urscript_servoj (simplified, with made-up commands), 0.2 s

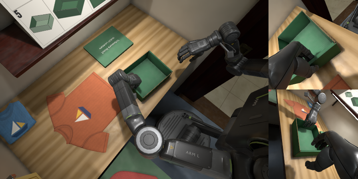R joints 23 23 -8 128 -125 93 168, 399 -128 183, 12 16 -98, 60 77 20, 52, tips 15 13 125, 21 80 126, 4 80 125, -12 81 121, -27 83 110. L joints 77 27 -92 56 116 -70 -83, 538 145 51, 2 10 -99, 24 97 10, 3, tips 15 -33 124, 19 -52 125, 4 -51 126, -12 -50 120, -28 -49 109. Torso joints 323. Base. Camera 368 413 857, 19 -31 -93, -76 -64 6
right: servoj([0.3964, 0.4071, -0.1424, 2.2386, -2.1747, 1.6281, 2.9329])
right: rq_move(117)
right: set_thumb([0.015, 0.013, 0.125])
right: set_index([0.021, 0.080, 0.126])
right: set_middle([0.004, 0.080, 0.125])
right: set_ring([-0.012, 0.081, 0.121])
right: set_little([-0.027, 0.083, 0.110])
left: servoj([1.3467, 0.4657, -1.5983, 0.9736, 2.0217, -1.2269, -1.4490])
left: rq_move(246)
left: set_thumb([0.015, -0.033, 0.124])
left: set_index([0.019, -0.052, 0.125])
left: set_middle([0.004, -0.051, 0.126])
left: set_ring([-0.012, -0.050, 0.120])
left: set_little([-0.028, -0.049, 0.109])
set_torso([0.323])
set_base([0.000, 0.000, 0.0000])

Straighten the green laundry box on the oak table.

right: set_middle([0.004, 0.081, 0.125])
right: set_ring([-0.012, 0.080, 0.121])
right: set_little([-0.027, 0.082, 0.109])
left: servoj([1.3452, 0.4811, -1.6038, 1.0463, 1.9974, -1.1583, -1.3402])
left: rq_move(255)
left: set_thumb([0.019, -0.067, 0.108])
left: set_index([0.019, -0.033, 0.116])
left: set_middle([0.005, -0.037, 0.118])
left: set_ring([-0.012, -0.048, 0.119])
left: set_little([-0.027, -0.049, 0.109])
